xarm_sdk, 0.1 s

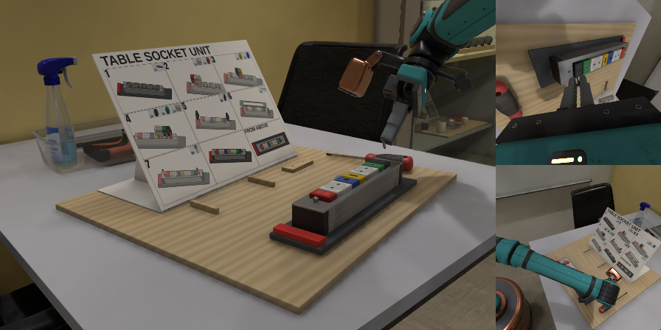R 766 -118 113, -22 60 -77, -58 55 59, 8. Camera 61 414 335, 90 -32 -30, -35 -94 -3
arm.set_servo_cartesian([766.4, -118.1, 113.0, 142.4, 13.3, -143.5])
arm.set_gripper_position(60)

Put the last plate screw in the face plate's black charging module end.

arm.set_servo_cartesian([764.9, -117.9, 114.7, 151.5, 27.1, -123.3])
arm.set_gripper_position(0)
